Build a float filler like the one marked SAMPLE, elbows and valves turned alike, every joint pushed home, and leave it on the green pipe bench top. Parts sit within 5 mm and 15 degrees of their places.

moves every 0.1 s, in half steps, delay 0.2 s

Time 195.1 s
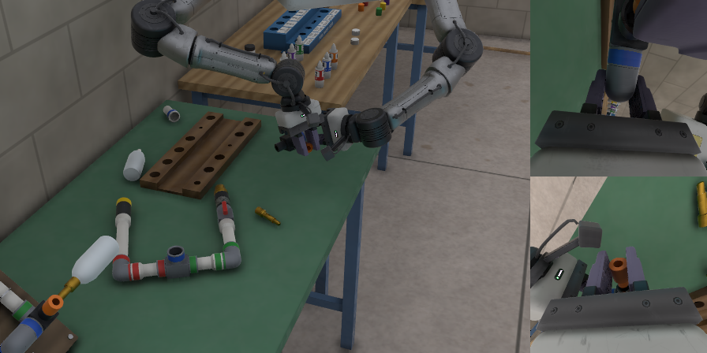C533 R515697585525596485415514449023e428629610 L515699614417529548476404515034e612662643

R488506519
R489506522
R488508524
R492506520
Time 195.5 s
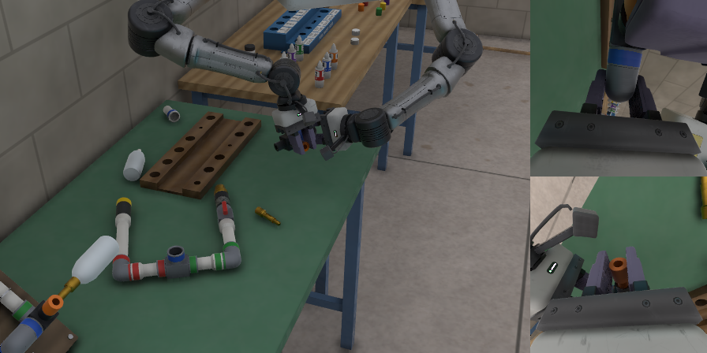C533 R513698588526595485415514449023e425629612 L515699615418528550476404515034e612662643

R496504513504500501500
hold
hold
R504500501e507492492
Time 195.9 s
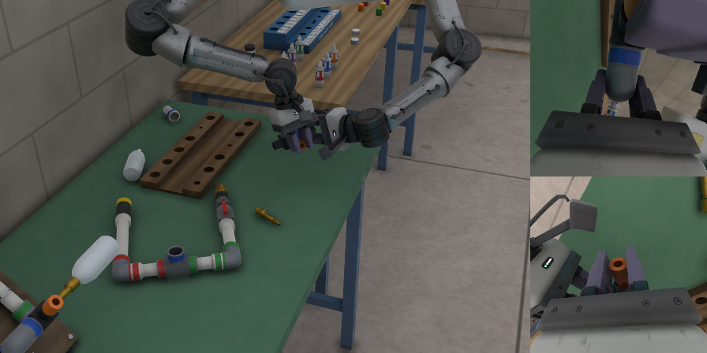C533 R512699590525595484415514449023e424629613 L515699616419528551476404515034e611662643

R508498494504500501519e512492487
R509496492
hold
hold
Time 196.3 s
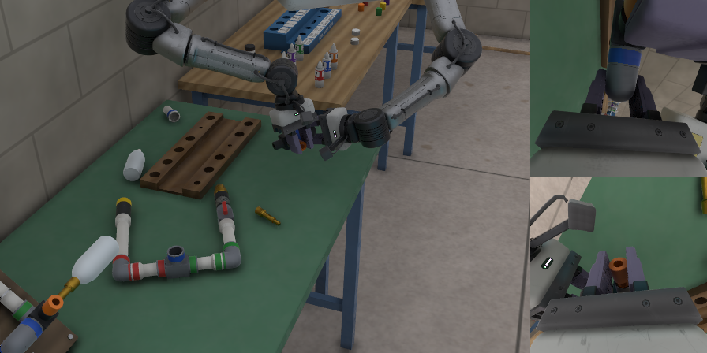C533 R512699589525596485415514449023e425628612 L515699615418528550476404515034e612662643

hold
hold
R500498500500500500540
R497490501500500500540
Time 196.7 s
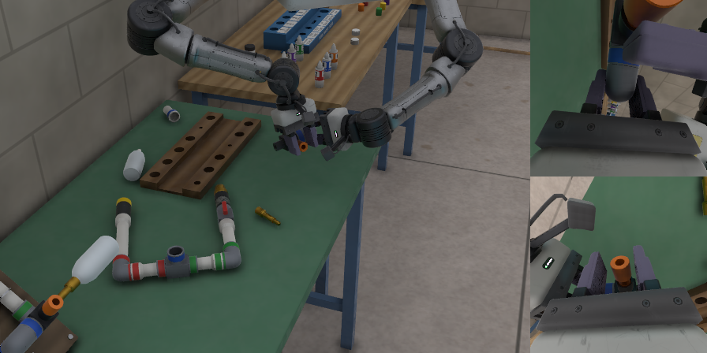C533 R513698589525596486415514449042e425628611 L515699614417529548476404515034e612662643

R493480502500502500540
R482466503503508499534
R469460505508518496500
R449470501517538493500
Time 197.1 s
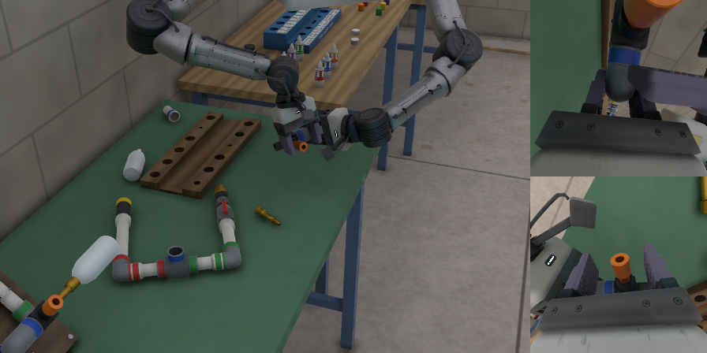C533 R512696589525596486415514449069e424627612 L515699614417529548476404515034e612662643

R437488499527558488500
R439500500535572484500
R450502505537578482500
R470504509537580482500
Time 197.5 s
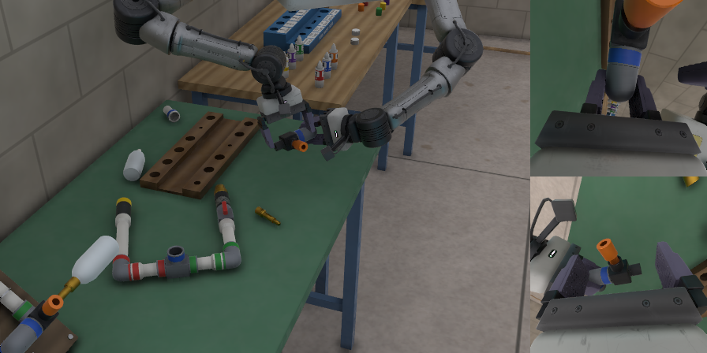C533 R503691590527596490406523474094e416623618 L515699614417529548476404515034e612662643

R488504513536582484500e481494521
R509504519538580485500e493502510
R526504525536578484500e499504502
R540510525532572485500e508516496
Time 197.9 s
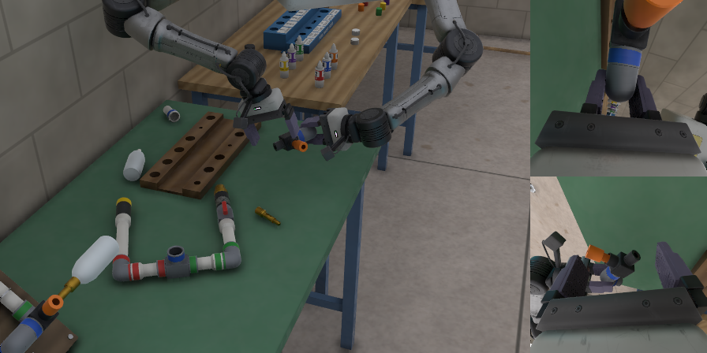C533 R496691591535594497413533535094e410622625 L515699614417529548476404515034e612662643

R547518523527560488500
R545532516518538491500
R537542508508518494500
R529540503503506497500
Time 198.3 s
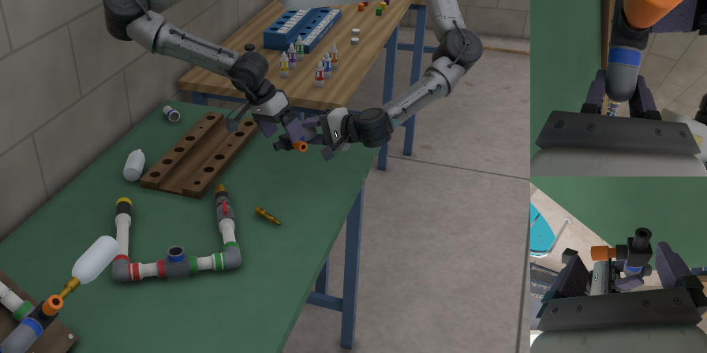C533 R503693596544590499446527579094e411625625 L515699614417529548476404515034e612662643

R524534503501502498460
R520526504499502497460
R518520503499502496460
hold
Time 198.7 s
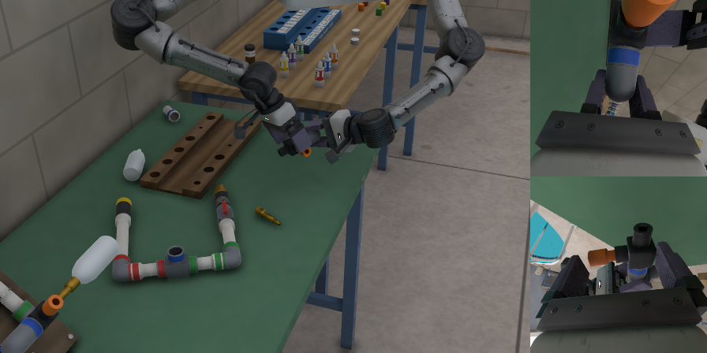C533 R507699597544590500452523584094e415629622 L518702614419533548470406514034e614661643

R514512502498502493460
R510514503498502493460
R508514507497500495460
R508516507499500496460
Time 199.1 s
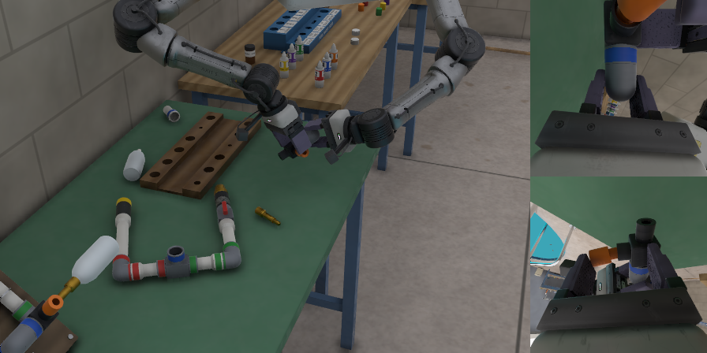C533 R508700596543590500452523585068e416630621 L517702614418532548470405513035e613662643

R508514507499498496460
R504516508501498498460
R504516508500500500462
hold
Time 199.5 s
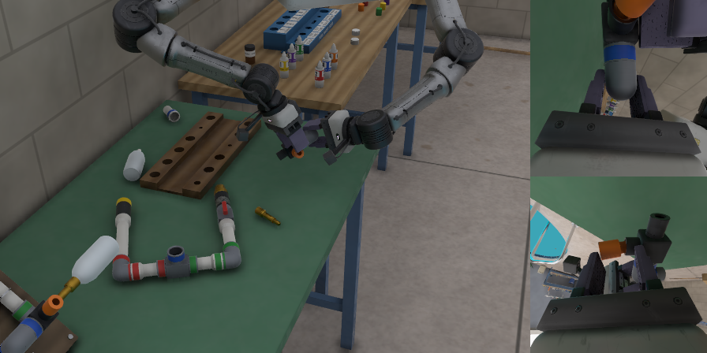C533 R509700596545589499453525585038e415630622 L517702615419531550471405512036e612662643

hold
hold
R499516510
R496518513
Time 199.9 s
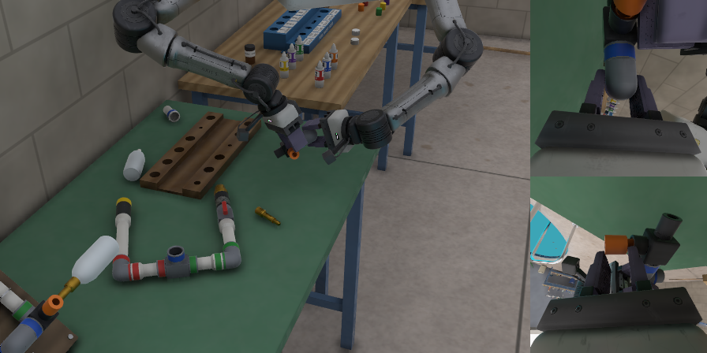C533 R509700596545589498453525585027e415631621 L516701615419531549471405512035e612662643

R494518519
R494518519
R497518518
R500518515
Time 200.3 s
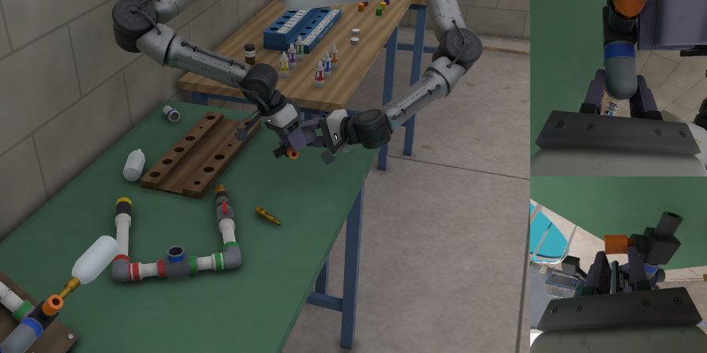C533 R509700597545589497455526585026e415631622 L516702615419531550471405512035e612662643

R505516506
R508514496
R507512498
hold
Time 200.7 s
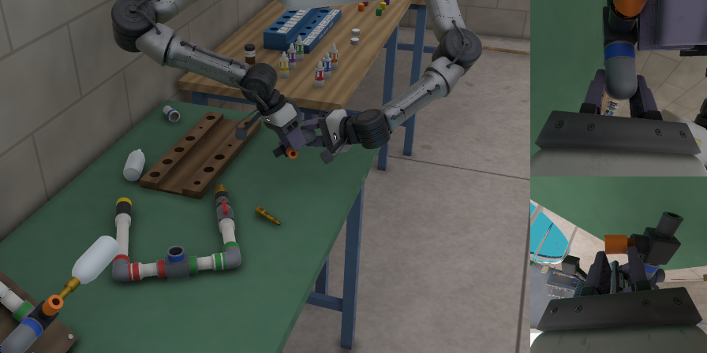C533 R508700598545589497455526585026e415631622 L516702615419531550471405512035e612662643

R503514505
hold
R502514507
R498516512
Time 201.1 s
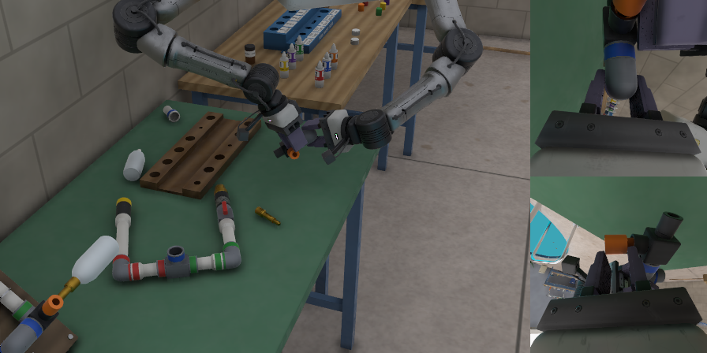C533 R509700597545589498454525585026e415631622 L516701615419531549471405512035e612662643

R495518517
R493520523
R492520525
hold
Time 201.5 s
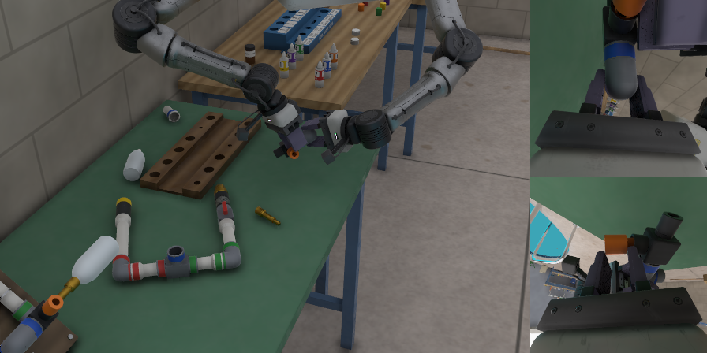C533 R509700597545589497454526585026e415631622 L516701615419531550471405512035e612662643

hold
R505516504
R511512493
R510512495
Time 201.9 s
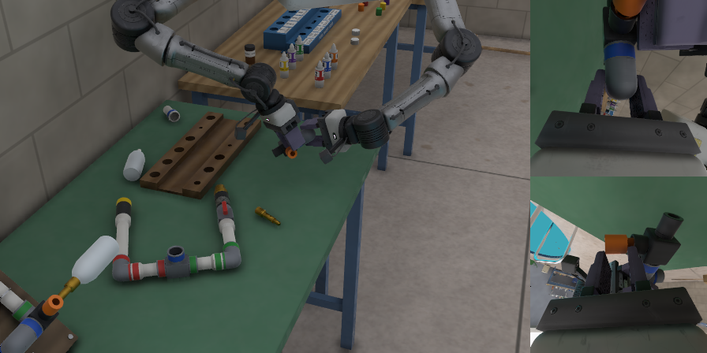C533 R508700598546589496455526585026e414631623 L515702616420531551471405513035e611662643

R506512500
hold
hold
R500510506503498499510
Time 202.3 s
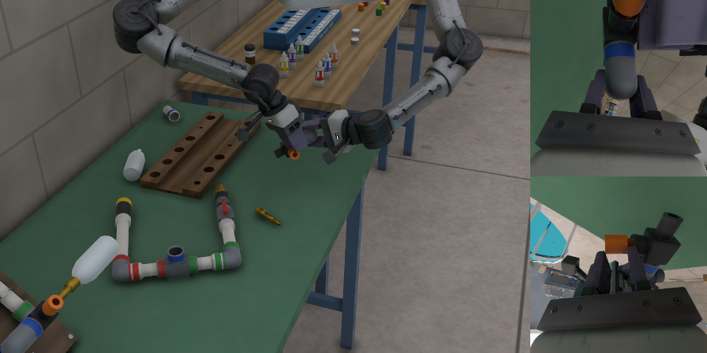C533 R509700596545589498454526585026e415631622 L516701614419531549471405512035e612662643

R496504505503498499505
R492496506
R490492505
R487486507e490484505
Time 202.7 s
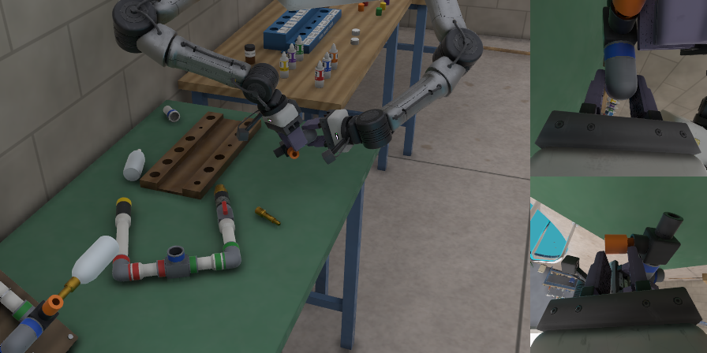C533 R509699597546589499453525585029e415630622 L516701615419530549472405512035e612662643

R486478504500500500519e487478507
R483472501
R481468500500500500540
R484470499500498500540
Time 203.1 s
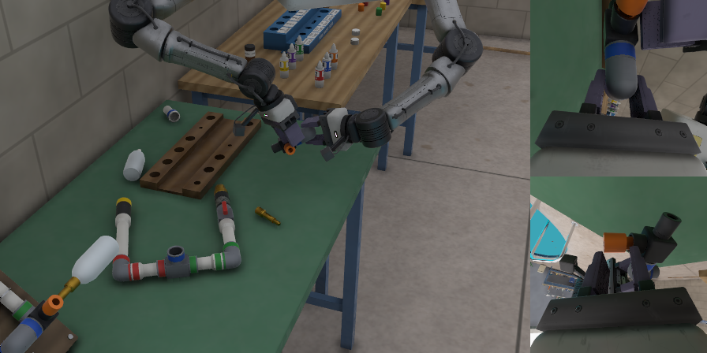C533 R507696597546589499453525585031e413627623 L515699614418529549475404515035e612662643

R487476500500498500540
R492482500500500500540
R494488500500500500540
R496492499500500500535
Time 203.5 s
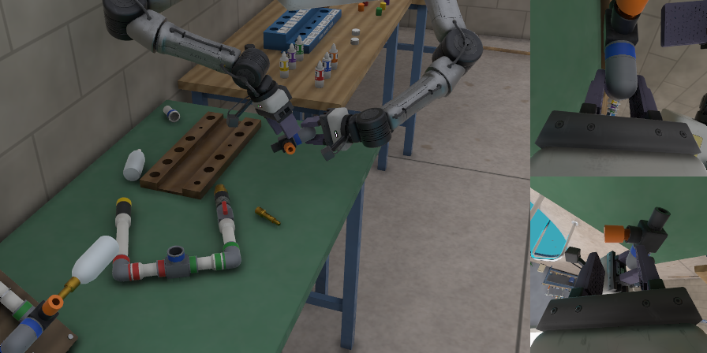C533 R503690597546589499453525585050e410624626 L515699614417529548476404515035e612662644

hold
hold
hold
hold
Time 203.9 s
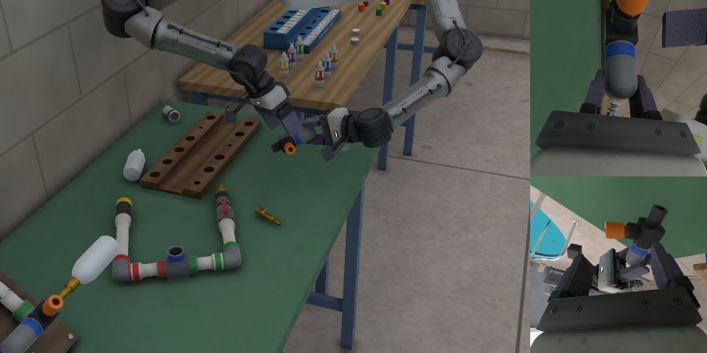C533 R502688597546589499453525585086e409623626 L515699614417529548476404515035e612662644

hold
R499506504501508498500
R498512508504516493500
R492520512506526489500
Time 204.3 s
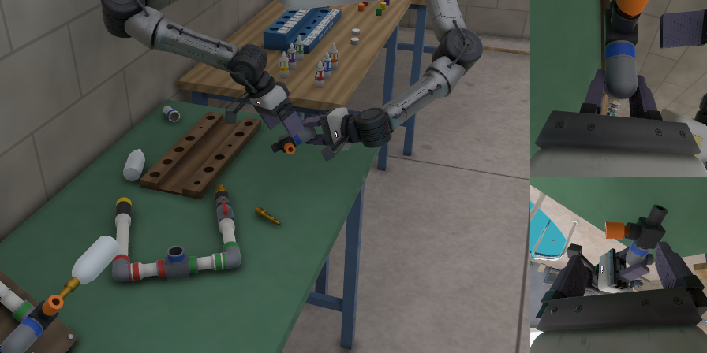C533 R502688597546589499453525585094e409623626 L515699614417529548476404515035e612662643

R489524515507534485500
R488526517509538484500
R490526518510538482500
R492522512509532486500
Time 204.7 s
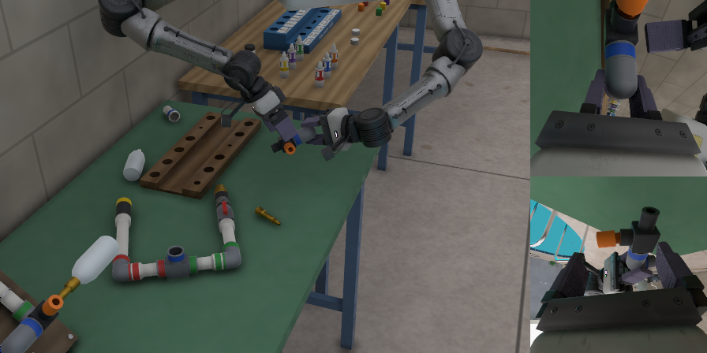C533 R501693600552585493473524593094e406624630 L515699614417529548476404515035e612662643

R493516508505522491500
R497508503501510496500
R499502502501504498500
hold
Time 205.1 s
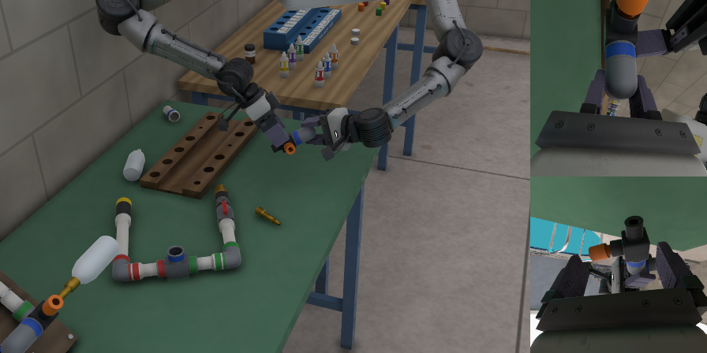C533 R499697602557581486494521598094e404625635 L515699614417529548476404515035e612662643

hold
R505506497499500497500
R511512493
R517518493499498497500
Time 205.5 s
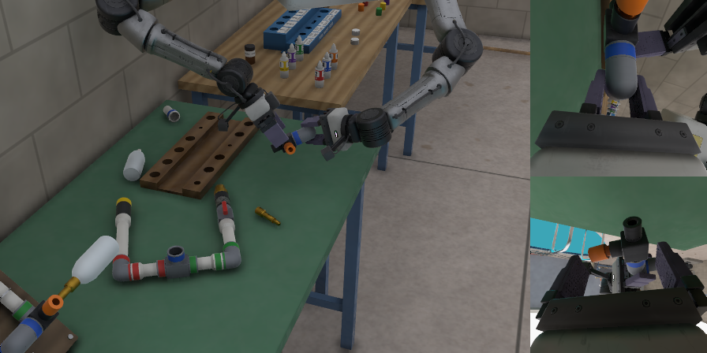C533 R499697602557581486495521598094e403625635 L515699614417529548476404515035e612662643

R518522495
R516524497
R516522497
R514518496
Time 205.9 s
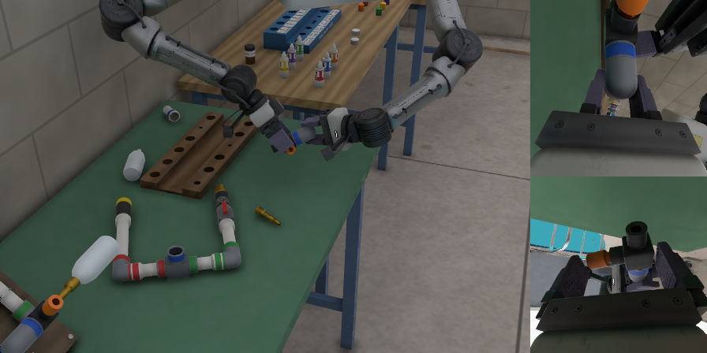C533 R503701601559580486495521598094e406628633 L515699614417529548476404515035e612662643

R511514497500500500460
R505510497500500500460
R503504499500500500460
hold
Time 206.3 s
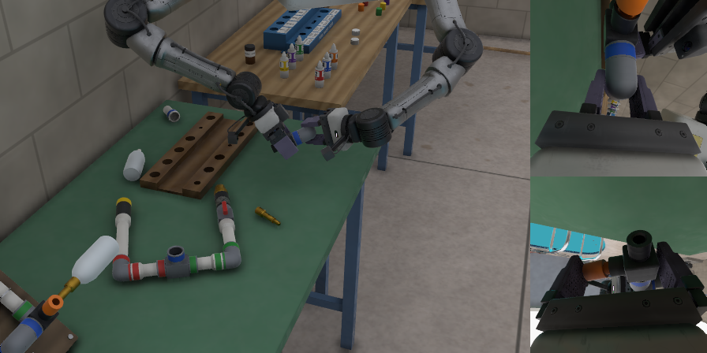C533 R505704601559580486495521598094e408631631 L515699614417529548476404515035e612662643

hold
R500500500500500500460
R501500498500500500460
R501500498500500500460
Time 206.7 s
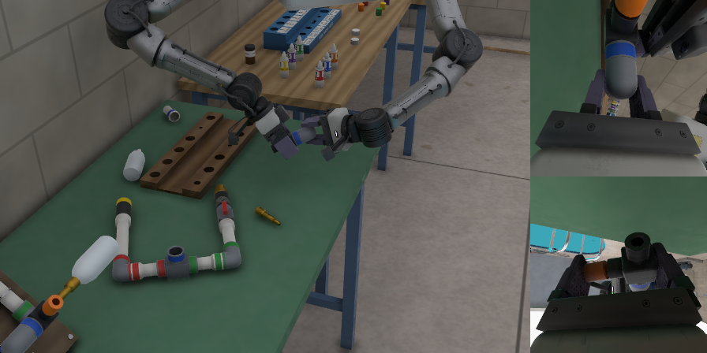C533 R505705601559580486495521598080e409632631 L515699614417529548476404515035e612662643

R501500498500500500460
R501500498500500500460
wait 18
L499500504500502500520
hold
hold
hold
hold
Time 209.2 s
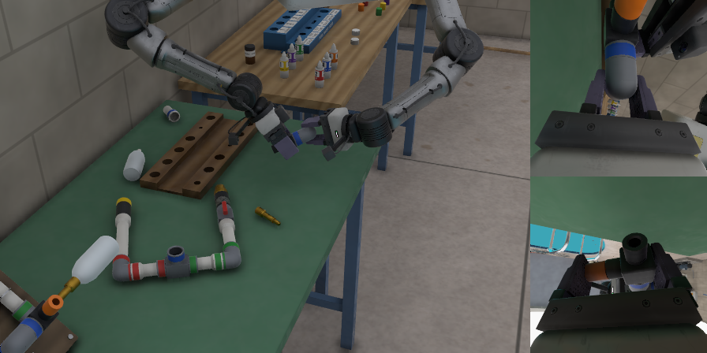C533 R505705601559580486495521598079e409632631 L516699614417529547475404515035e613662644

hold
hold
hold
hold
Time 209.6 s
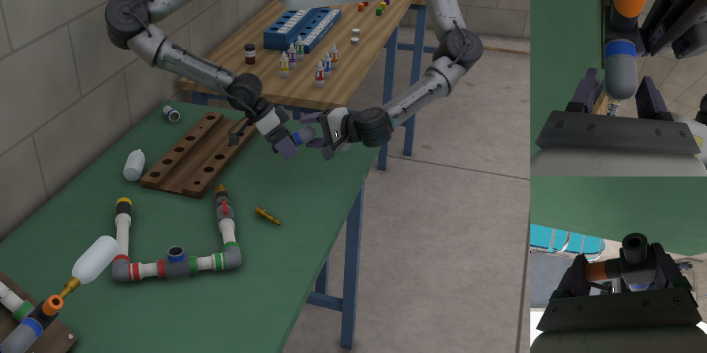C533 R505705600559580486495521598079e409632631 L515699614417529548476404515055e612662644

R502498501499496502500
R503496503498490506500
R508494502495484509500e510492482
R510494501494478513500
R511492499493474515500
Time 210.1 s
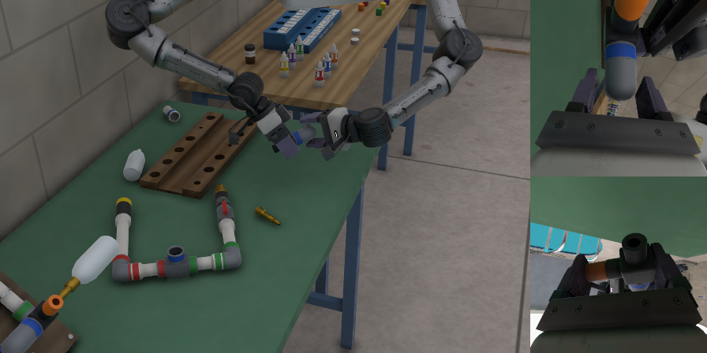C533 R506705601557581487490522597079e409632630 L515699614417529548476404515055e612662644

R513492500493474517500
R515492500493474517500
R515492500493474515500
R512494502494478513500
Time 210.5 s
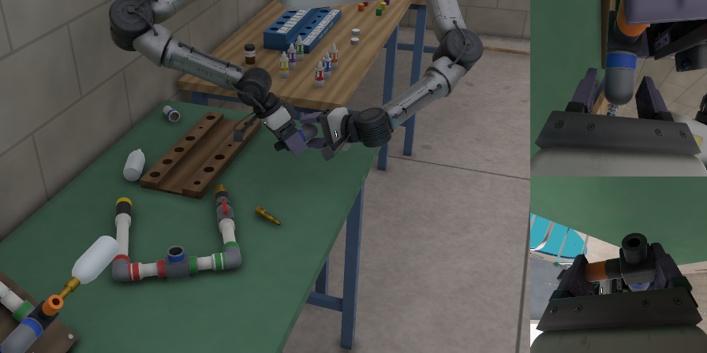C533 R508703601550586492471525592079e412631625 L515699614417529548476404516055e612662643

R508494500494484511500
R506496502498490508500
R504498499499496502500
hold
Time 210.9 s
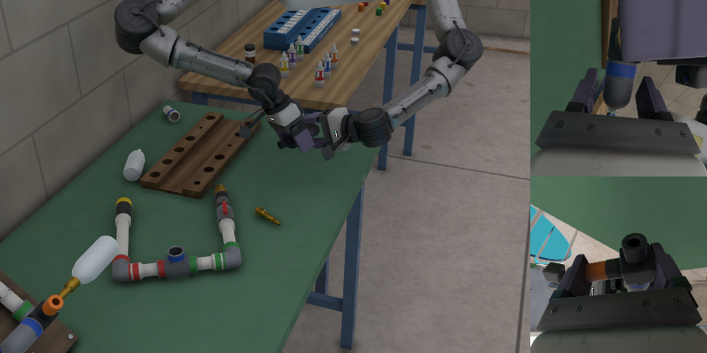C533 R511702601543590496455526586079e416631621 L515699614417529548476404515055e612662643

hold
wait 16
L501500498500498500500
L503500497498496499460
L503500499498496499460
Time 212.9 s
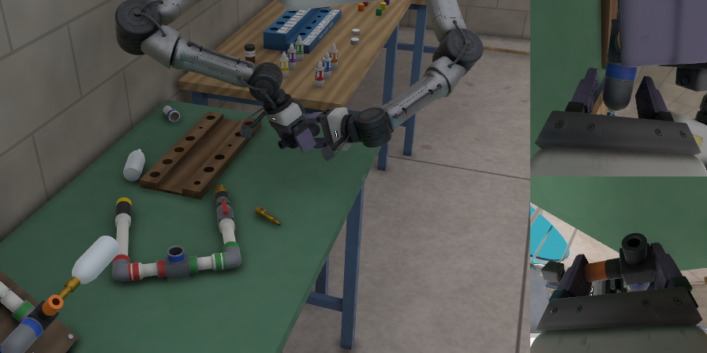C533 R511702601543590496455525585079e417631620 L515699614417529548476404515055e612662643

L502500501500498500460
hold
hold
L500500500500500500460
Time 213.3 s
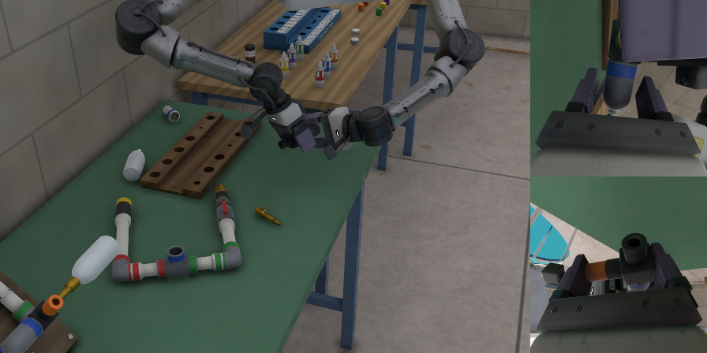C533 R511702601543590496455525585079e417631620 L516699614416529546475404516055e613662644

L500500500500500500463
hold
hold
hold
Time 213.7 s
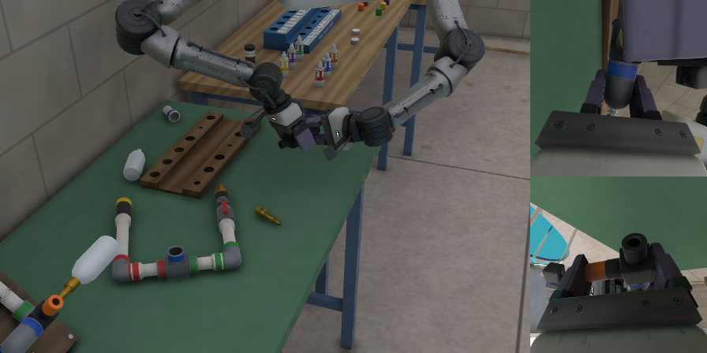C533 R511702601543590496455525585079e417631620 L516699614416529546475404515034e614663644

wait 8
R500500500500500500515
hold
hold
hold
hold
hold
R498498499
R496492501
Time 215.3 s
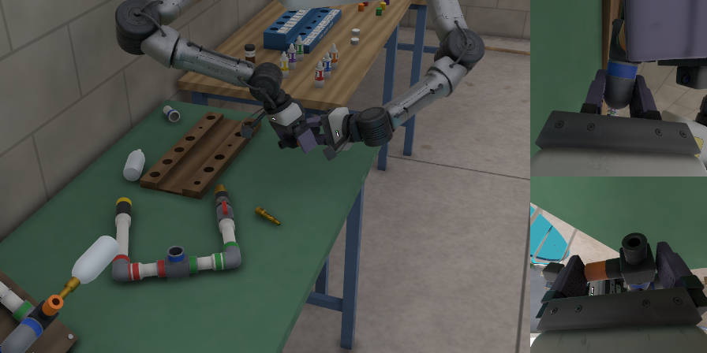C533 R511702601543590496455525585094e417631621 L516699614416529546475404515034e613663644

R491480501
R483464501
R477450501
R472446495497490501500
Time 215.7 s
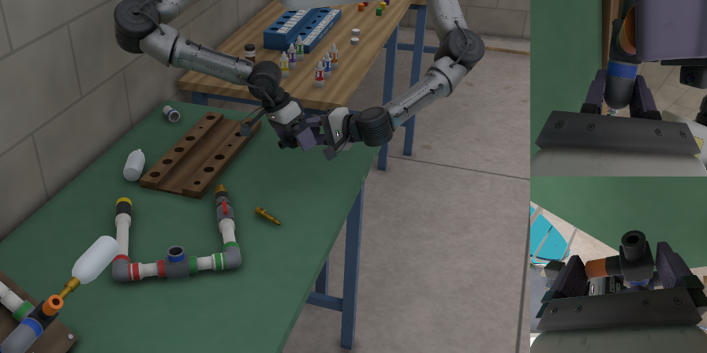C533 R510700601543590496455525585094e416630621 L516699614416529546475404515034e613663644

R470450489494478505460
R472462468491456510460
R471476451487432515460
R473492439484418516500e520482471 L501500498
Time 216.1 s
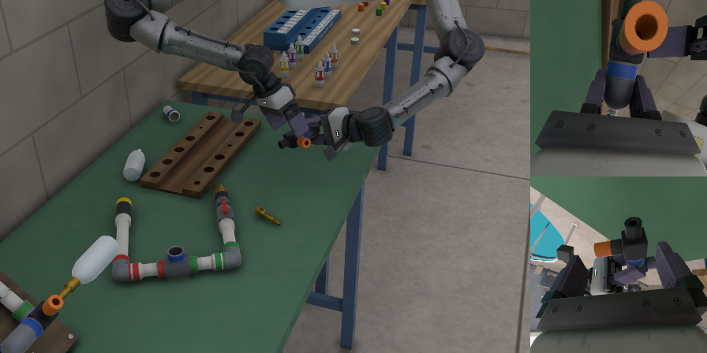C533 R505690600542591497449526582094e411624624 L516699614416529546475404515034e613663644

R470506434482412517500
R471520432480410517460
R471530432480410517466
R471544432482410517500
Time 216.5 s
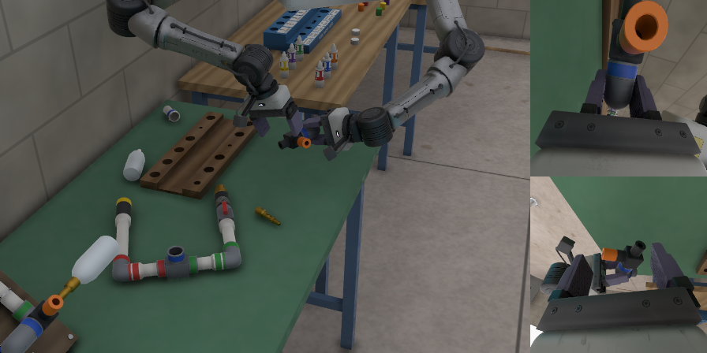C533 R499687589531595507412525541077e414620620 L516699614416529546475404515034e613663644

R469554432481410519500
R469568432479410519500e544516466
R470576434480412517500
R476568444485428514500
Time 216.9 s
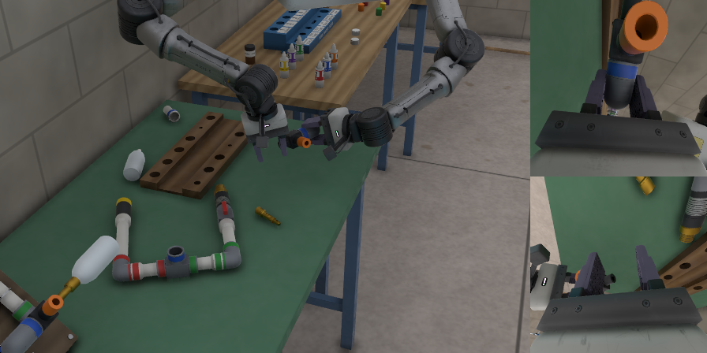C533 R493696575514599509404515477043e422623613 L516699614416529546475404515034e613663644

R483552459488448511500
R491530476492470506500
hold
hold
